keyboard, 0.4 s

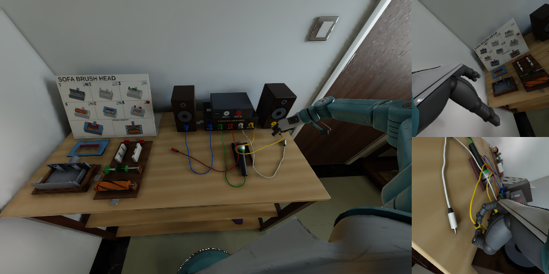R 367 505 502, -5 93 37, -99 -1 -11, 1, tips 17 34 106, 26 56 108, 6 45 63. L -478 114 74, 0 100 0, 39 0 -92, 96, tips 15 12 123, 21 -106 124, 4 -106 125. Base. Head -23 47. Camera 532, 0 73 68, 100 0 0

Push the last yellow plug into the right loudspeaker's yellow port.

R> d3 r6 w6 i4 e10 x1 thumb 1 0 0 index 0 -1 -1
